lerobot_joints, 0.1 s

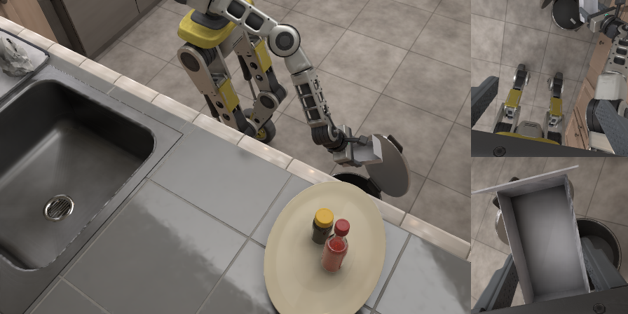R joints 65 -15 131 42 124 48 85, 573 -132 680, 39 49 -78, 52 -82 -25, 65. L joints 122 12 -90 81 120 -101 72, 404 0 1199, 0 0 -100, 0 -100 0, 110. Torso joints 435. Camera 777 -994 1871, -36 45 -82, 83 55 -7
{"right_j1.pos": 65.3, "right_j2.pos": -14.7, "right_j3.pos": 131.1, "right_j4.pos": 41.8, "right_j5.pos": 124.3, "right_j6.pos": 47.7, "right_j7.pos": 84.7, "right_grip.pos": 59, "left_j1.pos": 121.5, "left_j2.pos": 11.6, "left_j3.pos": -89.7, "left_j4.pos": 81.0, "left_j5.pos": 119.8, "left_j6.pos": -100.7, "left_j7.pos": 72.4, "left_grip.pos": 100, "t1.pos": 435.4}

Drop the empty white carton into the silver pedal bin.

{"right_j1.pos": 61.1, "right_j2.pos": -14.4, "right_j3.pos": 132.5, "right_j4.pos": 37.3, "right_j5.pos": 130.0, "right_j6.pos": 42.4, "right_j7.pos": 77.0, "right_grip.pos": 57, "left_j1.pos": 121.5, "left_j2.pos": 11.6, "left_j3.pos": -89.7, "left_j4.pos": 81.0, "left_j5.pos": 119.8, "left_j6.pos": -100.7, "left_j7.pos": 72.4, "left_grip.pos": 100, "t1.pos": 435.5}
